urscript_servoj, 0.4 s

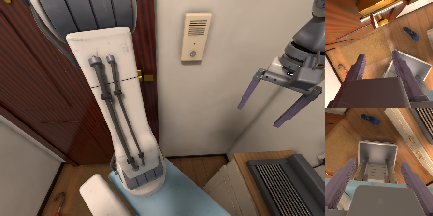R joints -35 3 95 0 83 35, 562 14 1357, 0 0 -100, 0 -100 0, 80. L joints 67 3 101 6 67 -42, 455 528 1331, 16 12 -98, 46 -89 -3, 46. Torso joints 874. Camera 220 54 1618, 51 46 -73, 67 -74 0
servoj([-0.6147, 0.0471, 1.6537, -0.0002, 1.4401, 0.6141]) # right
rq_move(0) # right
servoj([1.1646, 0.0470, 1.7609, 0.1121, 1.1627, -0.7285]) # left
rq_move(108) # left
set_torso([0.874])

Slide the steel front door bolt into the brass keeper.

servoj([1.0896, 0.1352, 1.9029, 0.1441, 0.7837, -0.3955]) # left
